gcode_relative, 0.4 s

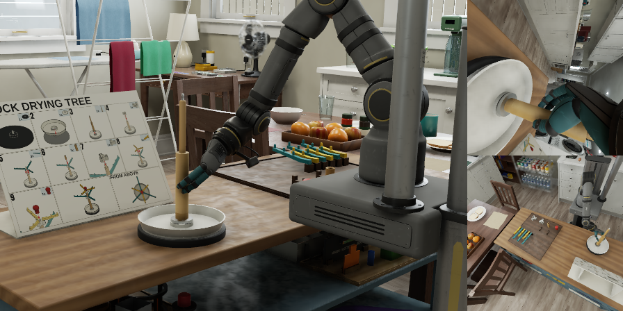R 390 270 107, 58 47 -67, -63 78 0, 21, tips 11 22 104, 19 54 105, 4 56 105. Base. Camera -724 1235 495, 69 -69 -21, -70 -71 2

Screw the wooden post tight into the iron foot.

G91 G1 X-1.0 Y1.8 Z0.4 A0.0 B0.3 C-16.9 S3.6
M100 (thumb) 1.2 1.0 -1.6
